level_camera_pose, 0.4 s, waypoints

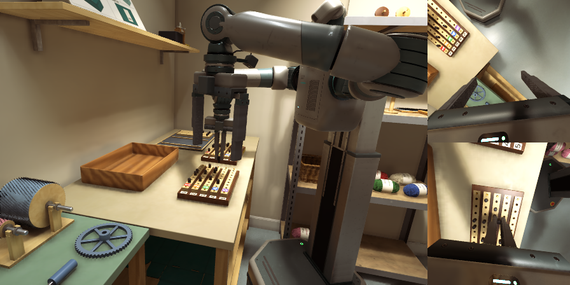R 40 337 1026, 0 100 1, 97 0 -23, 11. L 12 164 572, 0 100 0, 64 0 -77, 128. Base. Camera 1229, 1 26 97, 100 -5 0
R510584506500600501597500477011 L503541393500600500564500423128 B500500500

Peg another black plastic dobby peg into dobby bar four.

R512590491500600500597500477007
